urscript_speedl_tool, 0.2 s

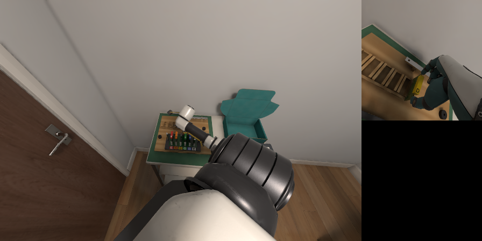R 27 671 575, 0 100 2, 6 -2 100, 39, tips 15 10 124, 15 84 125, 6 44 74, -10 40 66, -21 39 59. Base. Head -47 49. Camera 753, 0 76 65, 100 0 0

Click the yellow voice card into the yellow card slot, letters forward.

speedl(in_tool([-0.002, 0.001, 0.001, 0.00, 0.00, 0.00]), a=5)
rq_move(171)
set_thumb([0.000, 0.024, 0.000])
set_index([0.001, -0.033, 0.000])
set_middle([0.000, 0.000, 0.000])
set_ring([0.000, 0.000, 0.000])
set_little([0.000, 0.000, 0.000])
set_base([0.000, 0.000, 0.00])
set_head([0.00, 0.00])
